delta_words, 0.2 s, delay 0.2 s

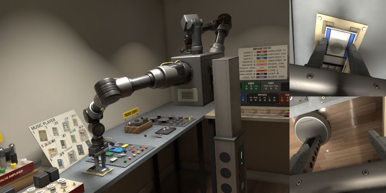R 340 187 2249, 0 100 0, 55 0 84, 110. L -287 598 1479, 0 100 0, -51 0 -86, 39. Base. Camera 623, -2 16 99, 100 9 0

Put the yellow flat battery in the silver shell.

R right 0 L right 1 up 14 away 3 cw 2 B500500500
